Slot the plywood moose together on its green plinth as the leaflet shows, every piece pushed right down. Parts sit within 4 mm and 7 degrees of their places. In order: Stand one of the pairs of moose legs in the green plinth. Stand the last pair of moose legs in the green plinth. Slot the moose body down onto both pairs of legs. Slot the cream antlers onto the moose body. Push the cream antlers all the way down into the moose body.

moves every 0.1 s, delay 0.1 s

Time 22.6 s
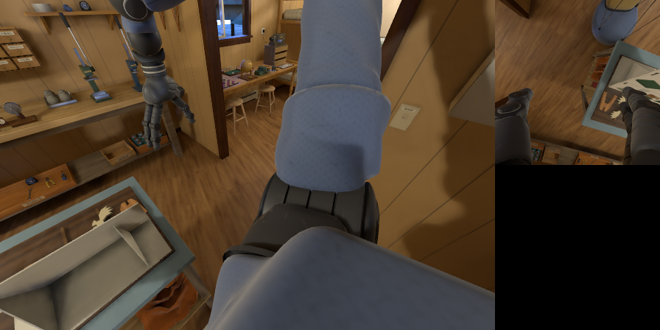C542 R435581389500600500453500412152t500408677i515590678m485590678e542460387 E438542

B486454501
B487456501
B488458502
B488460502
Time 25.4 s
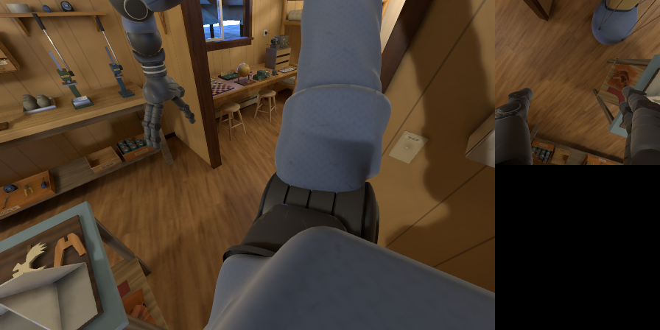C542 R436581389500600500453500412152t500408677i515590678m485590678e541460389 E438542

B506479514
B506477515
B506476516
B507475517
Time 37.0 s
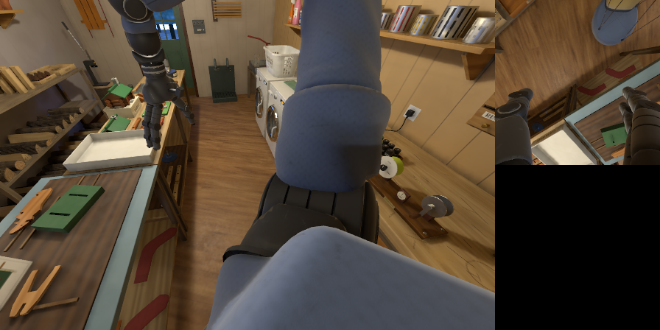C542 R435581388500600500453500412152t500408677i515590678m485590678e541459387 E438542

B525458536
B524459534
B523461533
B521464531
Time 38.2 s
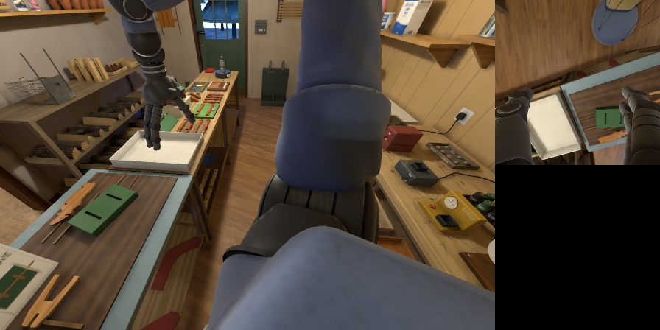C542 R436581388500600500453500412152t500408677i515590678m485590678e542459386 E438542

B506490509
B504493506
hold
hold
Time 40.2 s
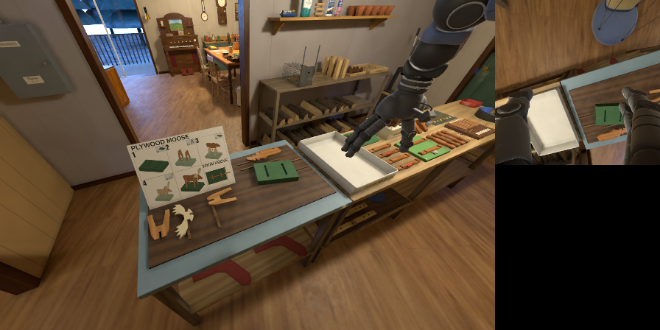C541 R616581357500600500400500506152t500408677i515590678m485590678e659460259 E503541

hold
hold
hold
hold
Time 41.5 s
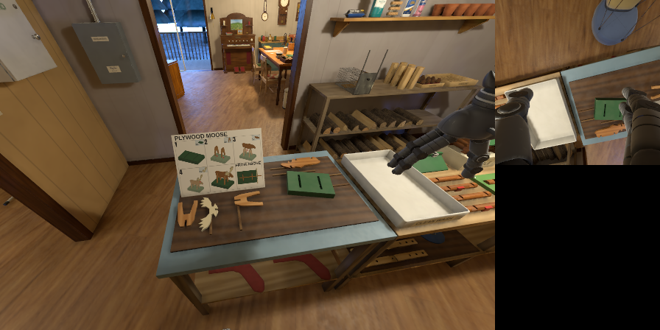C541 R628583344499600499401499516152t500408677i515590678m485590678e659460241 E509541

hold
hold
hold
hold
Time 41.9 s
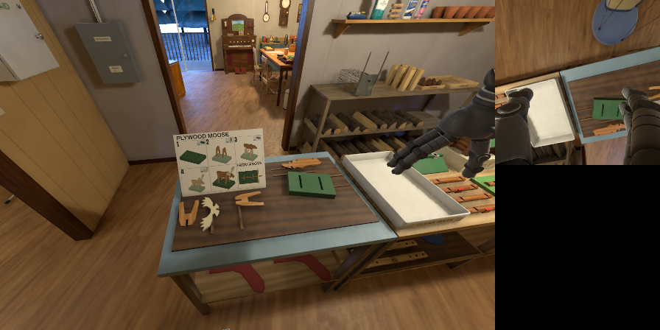C541 R628580344500600500401500516152t500408677i515590678m485590678e662460244 E509541

hold
hold
hold
hold
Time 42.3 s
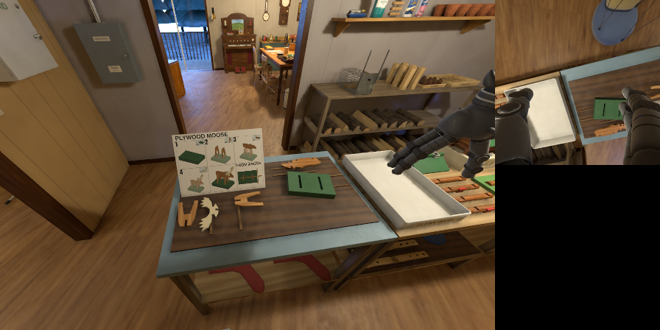C541 R628582344499600500401499516152t500408677i515590678m485590678e661460243 E509541

R489508494505498504500t500503500i500497500m500497500
R480520491511495509500t500512500i500489500m500489500
R477525489513493512500i500488500m500489500e535542461
R475524489514493513500t500510499i500489499m500489499e526535461
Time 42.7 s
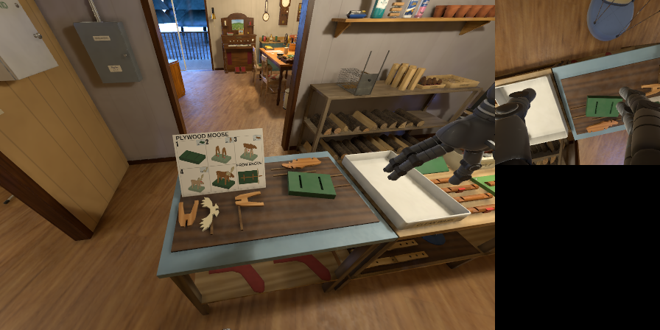C541 R623587342491599510401490511144t500416677i515582679m485582679e669468236 E509541

R473523492513492513500t500508499i500490499m500490499e529544464
R473523495513492513500t500507500i500489500m500489500
R476523497512492513500t500506500i500488500m500488500
R477523498512491513500t500506500i500488500m500488500
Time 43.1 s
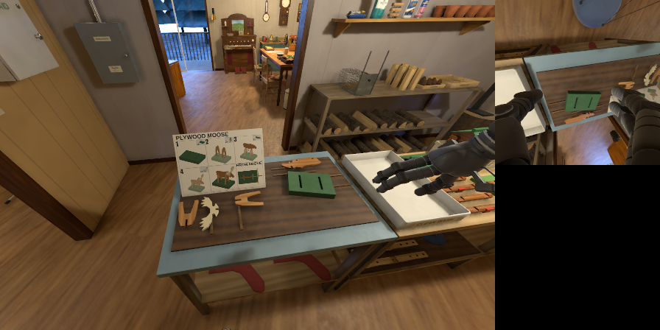C541 R612597340471592526404471496120t500427677i515569678m485569678e681486223 E509541

R475524500512490513500t500507500i500488500m500488500
R473524502512489513500t500508500i500488500m500488500
R469525505513488513500t500508500i500488500m500488500
R464527509514487513500t500509500i500488500m500488500
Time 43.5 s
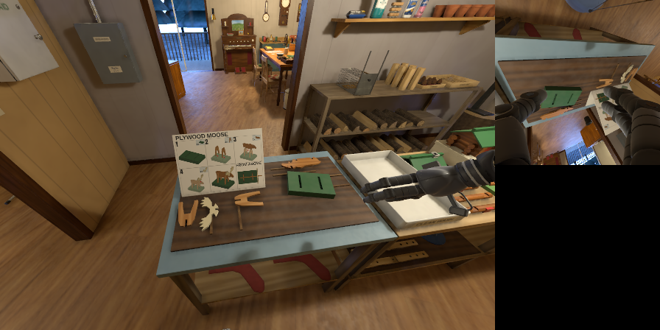C541 R599609341447577535415455472094t500436677i515552678m485552678e695527214 E509541

R468523509512488511500t500509500i500488500m500488500e511583500
R478514507508492506500t500510500i500488500m500488500
R484506506505496503500t500509500i500488500m500488500e501565506
R486504506503497501500t500511500i500495500m500495500e499544508
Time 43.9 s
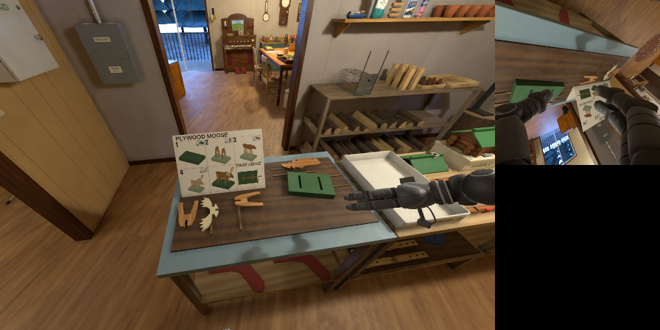C541 R590617343435566537425450456071t500446677i515540678m485540678e697554214 E509541

R486504506503496501500t500512500i500496500m500495500e499530509
R487505505503496502500t500512500i500498500e498522506
R488505504503496502500t500501500m500499500e498516503
R488504503504497502500t500506499i500493499m500494499e498509503
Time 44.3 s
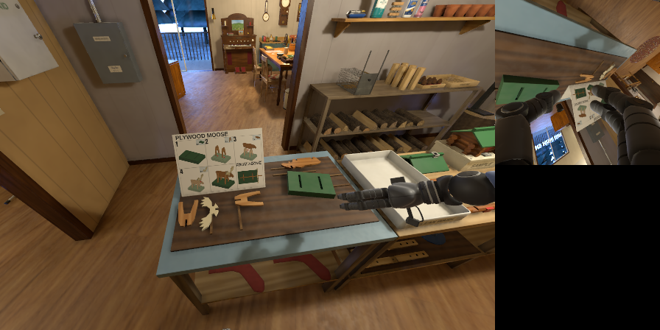C541 R584620346430562536429450449052t500460677i515534678m485534678e696574219 E509541

R488504503504497501500t500504500i500499500m500499500e499507503
R488505502503497501500t500505500e500505501
R483507505504495502500t500503500i500499500m500499500e497518509
R472510509507492501500i500502500m500501500
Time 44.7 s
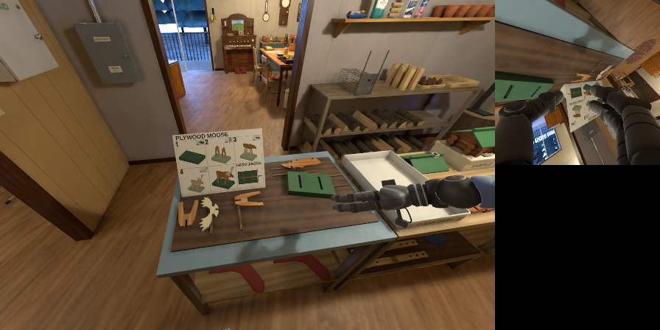C541 R580622347428559536433452444046t500464677i515532678m485532678e696578221 E509541

R464512512509491501500
R458513512509490500500i500502500e487545532
R454513511509490497500m500501500e484542540
R449511511509489495500
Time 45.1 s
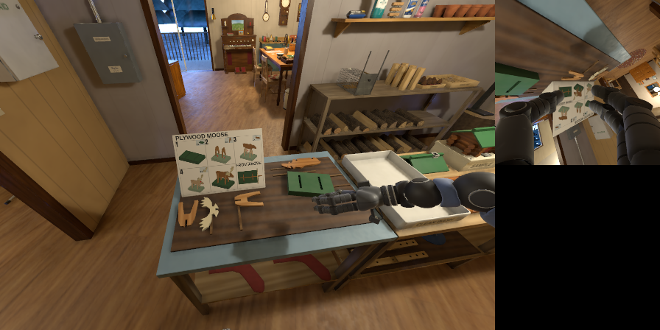C541 R561628353422554532443461428046t500465676i515534678m485533678e689602238 E509541

R445511511509489493500
R442510511509489492500
R440508510508489490500
R440507509506489488500
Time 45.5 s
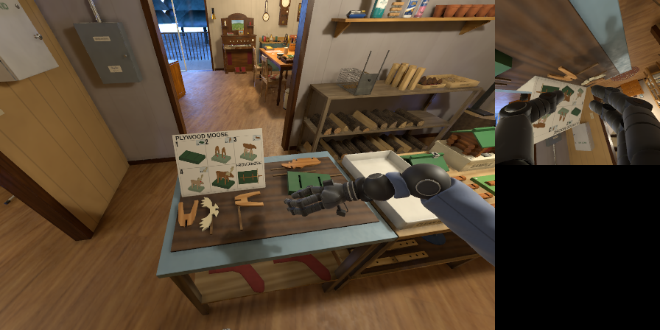C541 R540633357423558526452475416046t500465676i515534678m485533678e679617258 E509541

R441506507506489487500
R442506506505490487500
R443505505504490486500
R445504504504490485500
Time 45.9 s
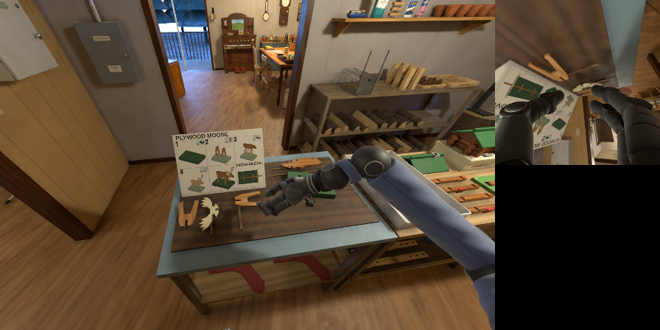C541 R515637360431569520463490407046t500465676i515534678m485533678e660625292 E509541

R448504502503491486500
R453503501502492487500e452477562
R457502501502492488500e460463557
R458502501501492488500e462452555
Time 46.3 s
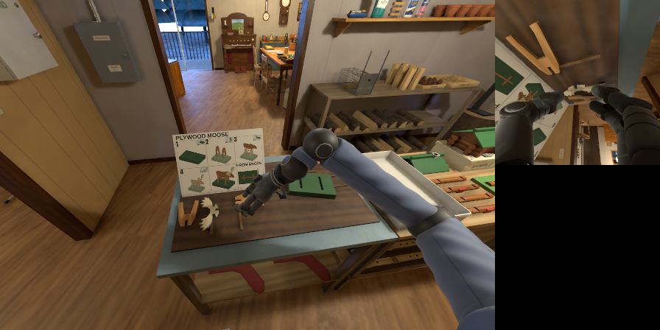C541 R492640361445582514477501403046t500465676i515534678m485533678e633614329 E509541

R457503500501493488500e457448553
R456503500501493488500e451446550
R455504499500492487500e444444547
R453504499500491486500e437443543
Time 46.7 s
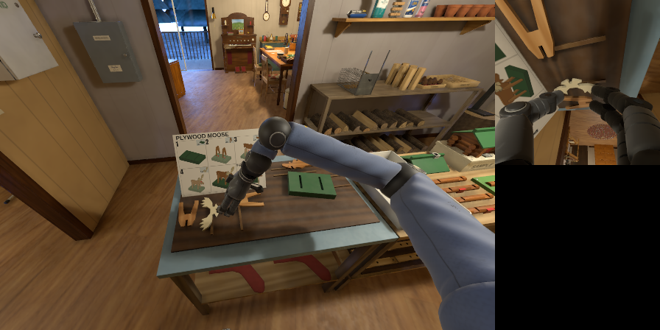C541 R476642361457590510487505401046t500465676i515534678m485533678e618597346 E509541

R452505499500491486500e431443537
R453505498500491486500e428443530
R455505497499491486500e428439523
R457506497499492487500e426435516
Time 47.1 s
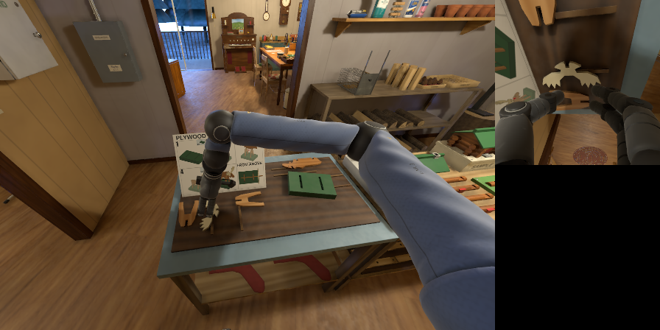C541 R457645360476597505502505400046t500465676i515534678m485533678e588572362 E509541

R459508497499493488500e426437508
R461510496499493488500e425442500
R466512497499495490500e432452495
R474516497499498492500e446471493
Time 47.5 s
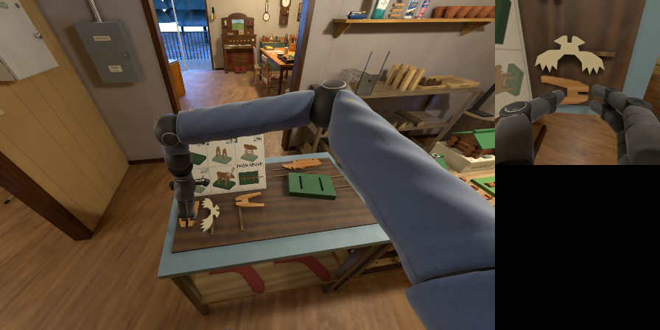C541 R441650359494600501514502401046t500465676i515534678m485533678e555544366 E509541

R485510499499500496500e466481494
R494506498e486493497
R500499499500500500500e500500500
hold
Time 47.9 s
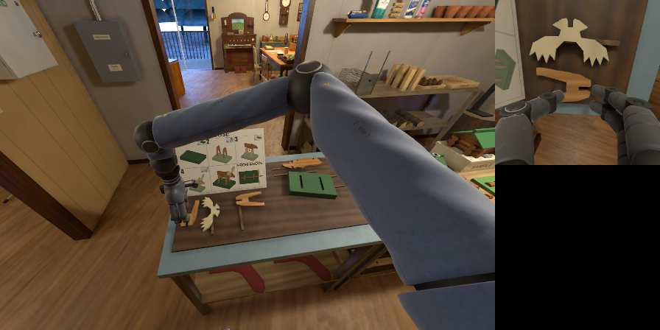C541 R435654359500600500515500401046t500465676i515534678m485533678e538534364 E509541

hold
R500506497e498495499
R499513496500500501500e496490498
R499515496e497497499
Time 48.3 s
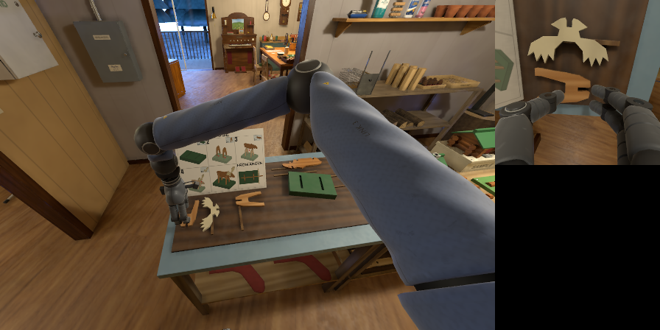C541 R435656358500600499515499401046t500465676i515534678m485533678e537534363 E509541

R500515497500499501500
R500515498
R500512499
R499509499
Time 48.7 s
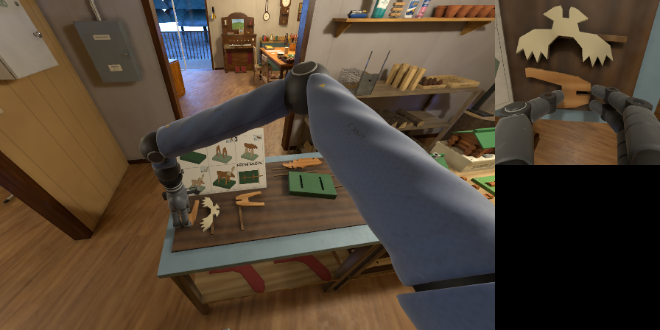C541 R435663358499600499516499401046t500465676i515534678m485533678e536536363 E509541

R499506499
R500503499
hold
hold
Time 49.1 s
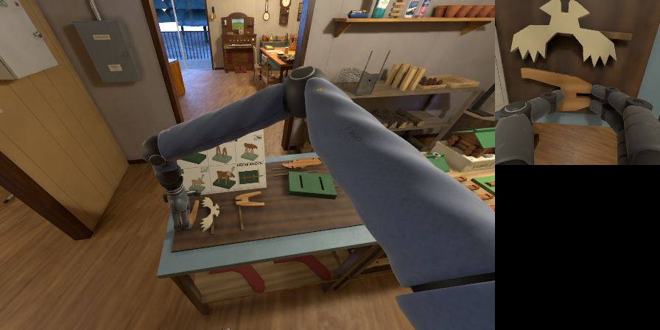C541 R435665358499600499516500401046t500465676i515534678m485533678e536537364 E509541

R500499499t500504500i500496500m500496500
Ri500495500m500495500
Rt500504500
Rt500504500i500495500m500495500
Rt500504500i500495500m500495500
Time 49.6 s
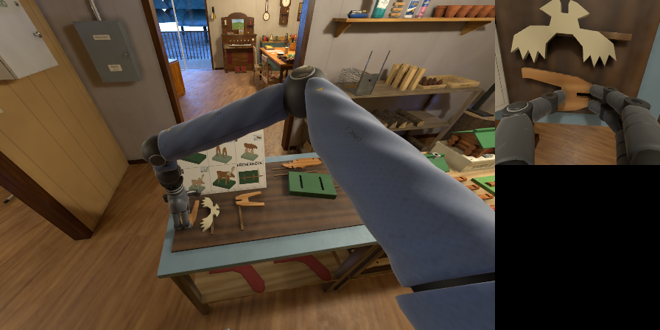C541 R435665358499600499516500401039t500469676i515530678m485530678e536537364 E509541

Rt500504500i500495500m500501500
Rt500501500i500499500m500499500
Rt500509497i500493498m500492498
Rt500519493i500485495m500485495
Rt500525490i500480493m500480493
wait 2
R502491500
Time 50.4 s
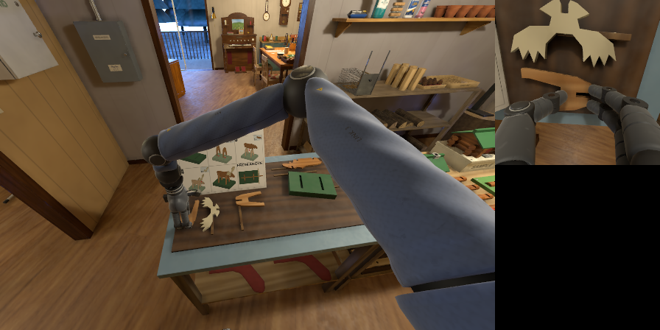C541 R435665358499600499516499401035t500471676i515528678m485528678e536537364 E509541

R505481501501502501500
R511472503501506505500
R519467505501511509500e553488504
R529467508500514512500e568485502
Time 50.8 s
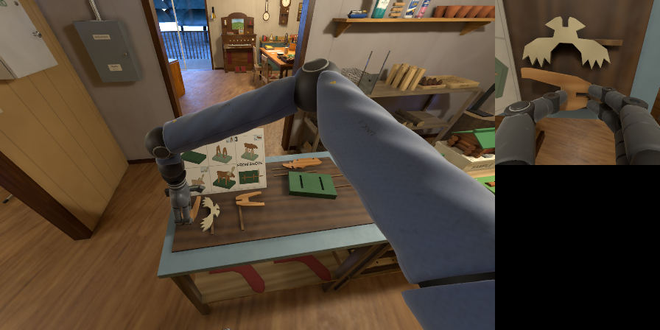C541 R439656359494600501509501400035t500471676i515528678m485528678e543533364 E509541

R533469510499515514500e577491499
R536472511498515514500
R536475511497515513500
R537478511497514513500
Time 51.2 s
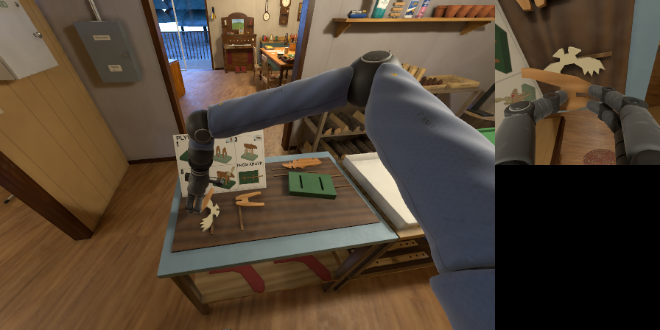C541 R452644364475597503487500401035t500471676i515528678m485528678e573530364 E509541

R536480512497514514500
R537482513496514514500
R539483513495513514500e575522473
R540483514494513514500e574522468
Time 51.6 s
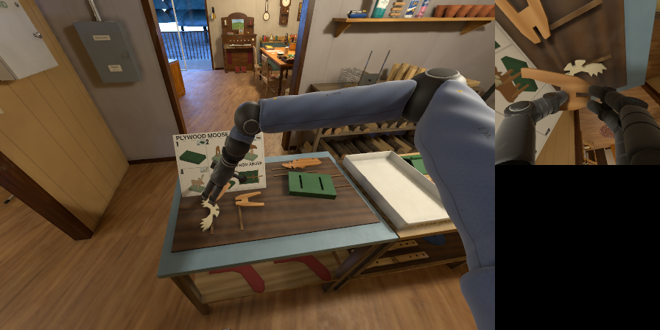C541 R470634370455589506465488407035t500471676i515528678m485528678e615539354 E509541

R540484514493513514500e573526464
R542485514492513515500e569527459
R543486515492513515500
R545487516491513516500
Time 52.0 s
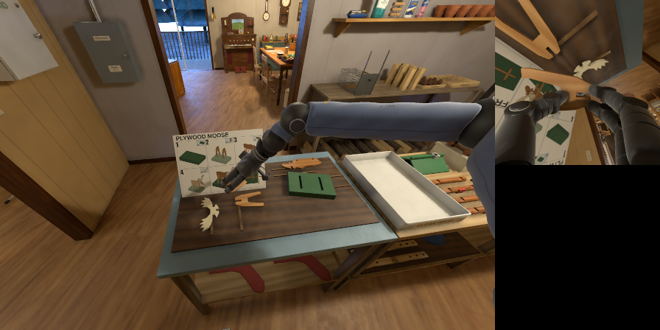C541 R486629376440579507453471416035t500471676i515528678m485528678e637547342 E509541

R547489516490513517500
R549488518489513517500
R550489518488512518500
R550490518487511518500e540526448
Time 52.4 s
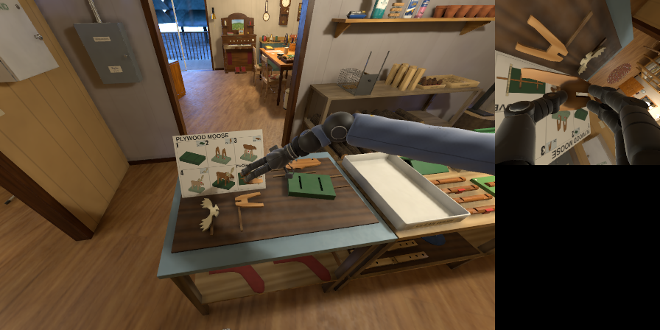C541 R506624384424564509448447433035t500471676i515528678m485528678e662560321 E509541

R551492519486511518500e534522451
R551493519486510518500e527523457
R551495519486508519500e522525459
R551497519485507519500e516524466
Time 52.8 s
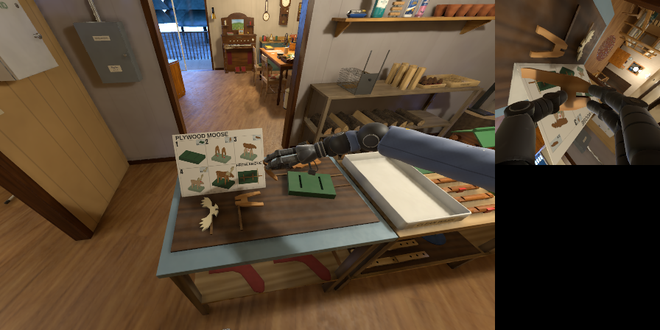C541 R529619393411544511456423454035t500471676i515528678m485528678e676568300 E509541

R551500519484507519500e512524471
R550503519484506518500
R549506519484504518500
R547510519484503519500
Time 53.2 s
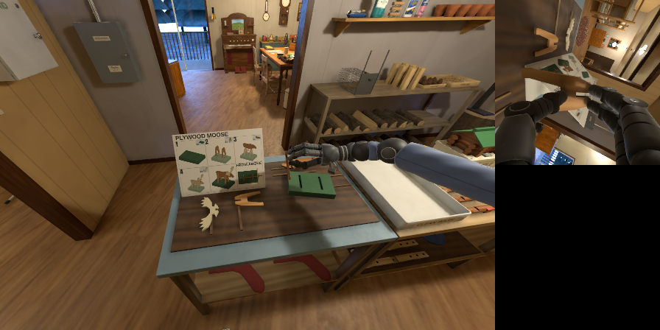C541 R552619401403521512477405478035t500471676i515528678m485528678e682577287 E509541

R545516518484502518500
R538521515488501514500
R528524511493501509500
R515524507
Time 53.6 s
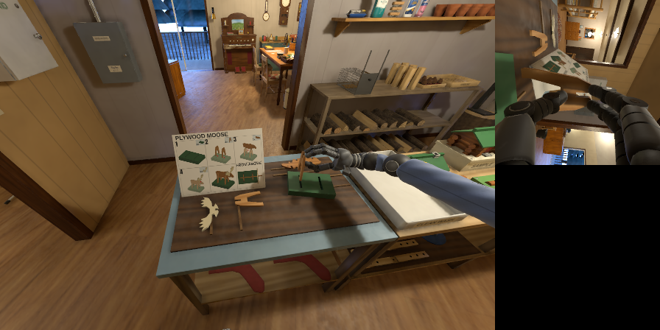C541 R571627408401501512498400498035t500471676i515528678m485528678e681590283 E509541

R506521504499500501500
R500512501
R498504500
hold
